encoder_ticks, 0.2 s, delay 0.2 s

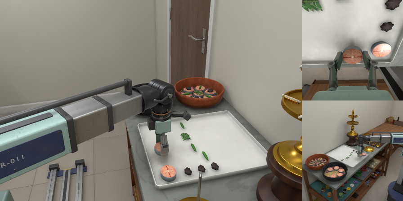R joints 60 87 91 90 0 -86 29, 370 -555 56, 0 0 -100, -100 -1 0, 56. Torso joints 613. Base. Camera -326 -384 647, 86 -17 -48, -21 -98 -3
2729,3032,91,90,2045,1066,2382,56,613,0,0,2048

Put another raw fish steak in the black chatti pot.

2660,3067,122,121,2046,1032,2204,54,613,0,0,2048
